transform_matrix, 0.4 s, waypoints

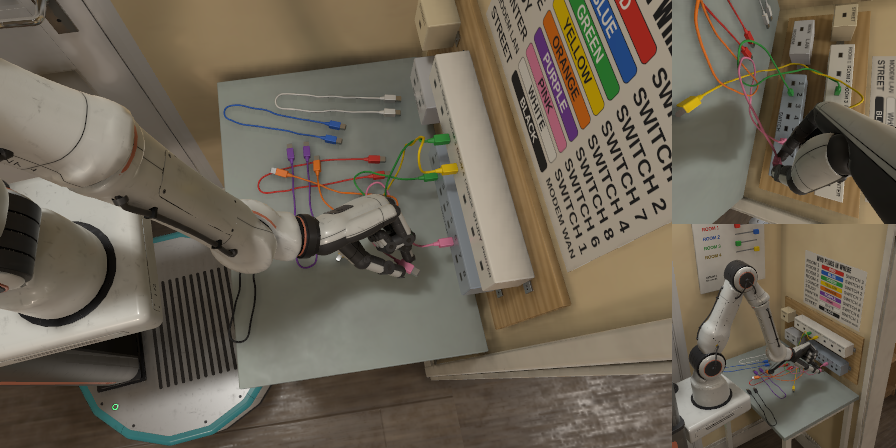R 598 -103 140, 53 -58 -62, 74 67 1, 0, tips 21 52 177, 22 83 179, 9 64 89, -15 61 80, -31 59 72. Camera 451 -270 920, 7 32 -95, 97 -24 -1
matrix: -0.411 0.739 0.534 0.598 0.459 0.673 -0.579 -0.103 -0.788 0.007 -0.616 0.140; gripper: 0.000; thumb: 0.021 0.052 0.177; index: 0.022 0.083 0.179; middle: 0.009 0.064 0.089; ring: -0.015 0.061 0.080; little: -0.031 0.059 0.072

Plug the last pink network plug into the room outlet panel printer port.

matrix: -0.519 0.509 0.687 0.623 0.331 0.861 -0.387 -0.090 -0.788 0.026 -0.615 0.197; gripper: 0.001; thumb: 0.023 0.066 0.172; index: 0.025 0.067 0.174; ring: -0.015 0.061 0.079; little: -0.030 0.059 0.073
